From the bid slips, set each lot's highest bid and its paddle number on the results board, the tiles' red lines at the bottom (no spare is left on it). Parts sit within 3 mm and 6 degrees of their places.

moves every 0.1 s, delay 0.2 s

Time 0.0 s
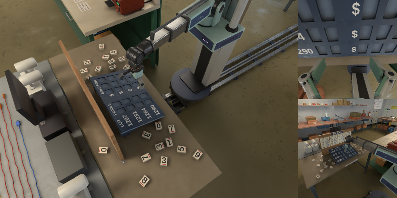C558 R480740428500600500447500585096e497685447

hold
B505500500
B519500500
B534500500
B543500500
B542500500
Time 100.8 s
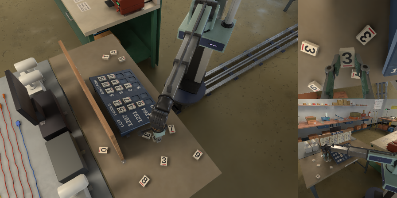C558 R507754349498600498464501593033e518697373

R470476561498497505500
R470478562498497505500
R470481562498497505500
R469485563498497505500
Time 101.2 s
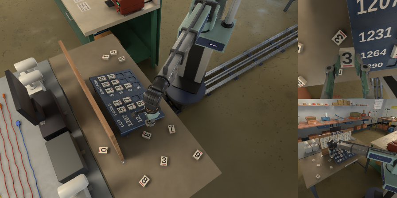C558 R497743371493600495460502592033e512687399

R469489564498497505500
R469494564498497505500
R469497564498496505500
R469502564498496505500
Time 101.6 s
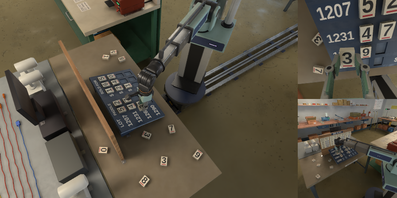C558 R488739389488599492457502590033e508684415

R469506564498497505500
R469510564498497505500
R469512563498497505500
R469515563498497505500
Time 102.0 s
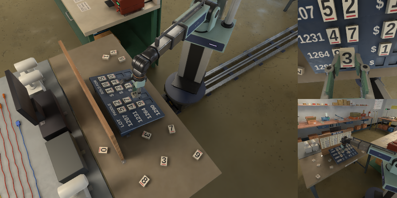C558 R477739411483598489453502588033e503685437

R469516562498497505500
R470518559499497505500
R471519554499497505500
R477520540499498504500
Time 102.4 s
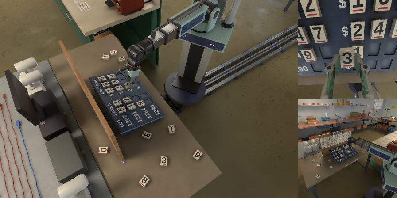C558 R467743432478597486450502586033e497690457

R484517525
R491511512500499502500
R496506505
hold
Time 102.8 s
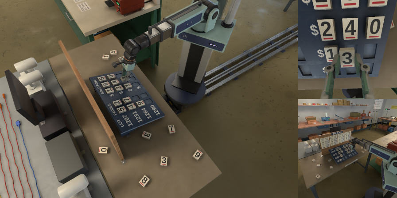C558 R458750447474595483447501585033e493696472

hold
hold
R499504499
R498508499
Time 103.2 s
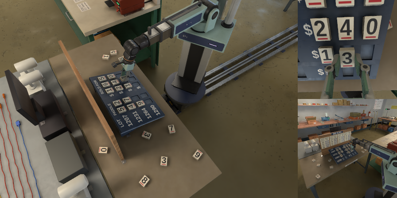C558 R458751448474595484447500585033e493697472

R497510498
R497510498
R498509498
R498508499501501500510
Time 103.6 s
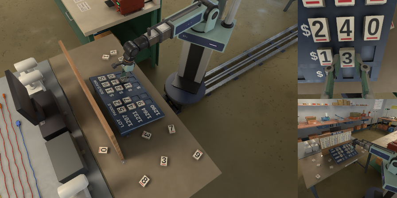C558 R457754448474595483447500585033e492698472

R499505499501501500506
hold
R500501500
R500499501
